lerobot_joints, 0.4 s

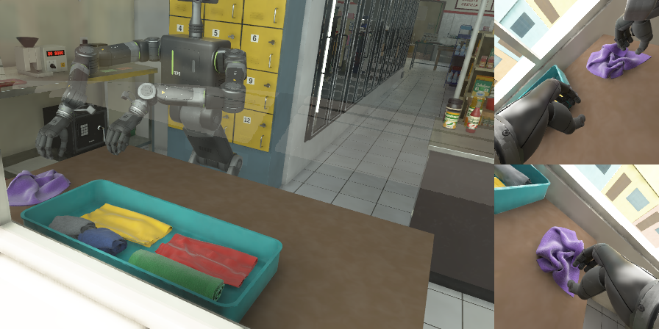R joints 84 23 -106 64 54 -41 62, 672 -136 887, 10 3 -100, 99 5 10, 32, tips 16 27 123, 21 72 125, 4 75 125, -12 75 122, -28 77 109. L joints 75 31 -82 90 42 -64 60, 587 87 940, 8 -4 -100, -99 14 -8, 28, tips 15 -29 123, 21 -70 125, 4 -74 125, -13 -75 121, -27 -77 109. Torso joints 333. Base. Camera 1576 1057 1463, -84 -39 -38, -46 89 9
{"right_j1.pos": 84.4, "right_j2.pos": 23.2, "right_j3.pos": -106.4, "right_j4.pos": 64.2, "right_j5.pos": 54.2, "right_j6.pos": -40.7, "right_j7.pos": 62.1, "right_grip.pos": 33, "right_thumb_x.pos": 15.6, "right_thumb_y.pos": 26.8, "right_thumb_z.pos": 123.1, "right_index_x.pos": 21.2, "right_index_y.pos": 72.2, "right_index_z.pos": 124.7, "right_middle_x.pos": 3.8, "right_middle_y.pos": 74.6, "right_middle_z.pos": 124.5, "right_ring_x.pos": -12.1, "right_ring_y.pos": 75.0, "right_ring_z.pos": 121.6, "right_little_x.pos": -27.5, "right_little_y.pos": 76.6, "right_little_z.pos": 109.3, "left_j1.pos": 74.5, "left_j2.pos": 30.6, "left_j3.pos": -82.1, "left_j4.pos": 90.5, "left_j5.pos": 41.5, "left_j6.pos": -63.6, "left_j7.pos": 60.0, "left_grip.pos": 29, "left_thumb_x.pos": 15.3, "left_thumb_y.pos": -29.1, "left_thumb_z.pos": 123.0, "left_index_x.pos": 21.1, "left_index_y.pos": -70.4, "left_index_z.pos": 124.8, "left_middle_x.pos": 4.0, "left_middle_y.pos": -74.3, "left_middle_z.pos": 124.7, "left_ring_x.pos": -12.8, "left_ring_y.pos": -75.1, "left_ring_z.pos": 121.4, "left_little_x.pos": -27.4, "left_little_y.pos": -76.9, "left_little_z.pos": 109.1, "t1.pos": 333.1, "forward.pos": 0.0, "left.pos": 0.0, "turn_left.pos": 0.0}

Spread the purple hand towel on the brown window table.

{"right_j1.pos": 81.9, "right_j2.pos": 20.3, "right_j3.pos": -107.6, "right_j4.pos": 53.9, "right_j5.pos": 59.9, "right_j6.pos": -38.0, "right_j7.pos": 56.3, "right_grip.pos": 41, "right_thumb_x.pos": 14.6, "right_thumb_y.pos": 19.8, "right_thumb_z.pos": 125.1, "right_index_x.pos": 21.2, "right_index_y.pos": 74.2, "right_index_z.pos": 125.7, "right_middle_x.pos": 3.8, "right_middle_y.pos": 73.8, "right_middle_z.pos": 125.0, "right_ring_x.pos": -12.1, "right_ring_y.pos": 75.7, "right_ring_z.pos": 121.5, "right_little_x.pos": -27.5, "right_little_y.pos": 76.4, "right_little_z.pos": 109.3, "left_j1.pos": 74.2, "left_j2.pos": 31.8, "left_j3.pos": -82.5, "left_j4.pos": 93.8, "left_j5.pos": 42.6, "left_j6.pos": -66.8, "left_j7.pos": 60.5, "left_grip.pos": 42, "left_thumb_x.pos": 15.1, "left_thumb_y.pos": -19.4, "left_thumb_z.pos": 123.7, "left_index_x.pos": 21.0, "left_index_y.pos": -74.2, "left_index_z.pos": 124.9, "left_middle_x.pos": 4.0, "left_middle_y.pos": -74.6, "left_middle_z.pos": 125.2, "left_ring_x.pos": -12.9, "left_ring_y.pos": -74.7, "left_ring_z.pos": 121.4, "left_little_x.pos": -27.3, "left_little_y.pos": -76.8, "left_little_z.pos": 109.1, "t1.pos": 333.3, "forward.pos": 0.0, "left.pos": 0.0, "turn_left.pos": 0.0}
